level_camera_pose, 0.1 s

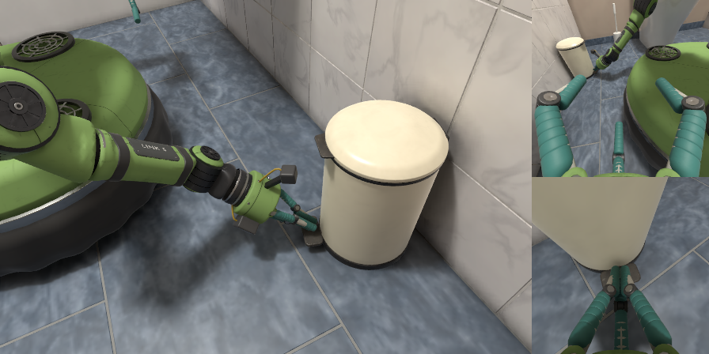R 45 558 385, 80 59 -12, 16 -40 -90, 2. L -327 290 811, 31 22 -92, -86 -36 -37, 102. Camera 609, -5 74 67, 100 7 0
R511639346580559488516460410002 L418572453531522408414464463102

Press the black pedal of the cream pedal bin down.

R511642346580559488516460410000
